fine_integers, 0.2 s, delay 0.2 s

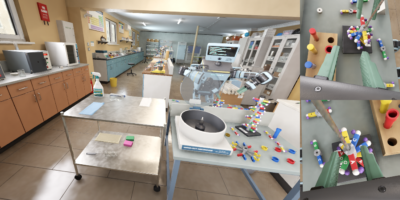R 505 -58 157, -1 67 -74, 100 1 0, 36. L 572 91 251, -13 -66 -74, -98 18 1, 36. Base. Camera 1831 -689 618, -91 -7 -40, -11 99 6
50455,-5827,15651,-17830,-17999,-6801,3584,57210,9091,25147,16064,-19197,6078,3589,0,0,0

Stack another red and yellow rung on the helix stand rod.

53108,-11315,18691,-21857,-15126,-7539,3584,57208,9105,25138,16066,-19199,6076,3589,5,0,0
